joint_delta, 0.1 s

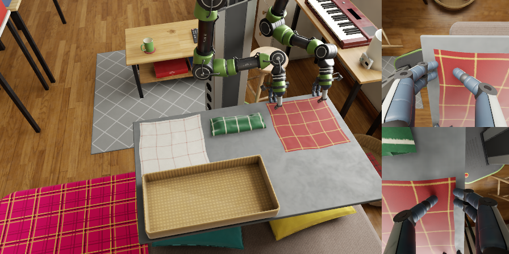R joints -58 -13 117 -40 -93 -108, 315 -4 17, 0 0 -100, -94 35 0, 29, tips 0 -24 145, 12 23 146, -12 22 147. L joints 6 -22 124 21 -66 148, 392 206 17, 0 0 -100, 91 -41 0, 28, tips 0 23 145, 12 -22 147, -12 -23 147. Torso joints 606. Base. Camera 1045 -811 1115, -57 27 -78, 48 88 -5

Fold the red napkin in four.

R511502496503507492491t500505500i500496500m500495500 L494507492496501506492t500496500i500505500m500505500 B500500500
